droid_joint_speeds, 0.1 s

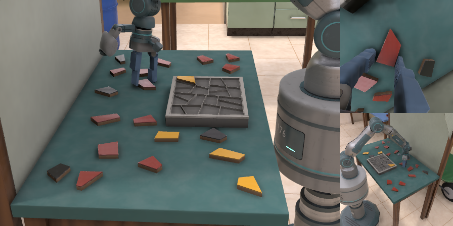R joints 40 40 97 16 37 23, 518 -357 19, 19 6 -98, 95 25 20, 51. Torso joints 140. Base. Camera 870 1006 604, -29 -85 -45, -94 33 -2

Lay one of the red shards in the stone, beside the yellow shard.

[-0.01, -0.01, 0.00, 0.00, 0.01, 0.01, 0.44, 0.000, 0.000, 0.000, 0.00]
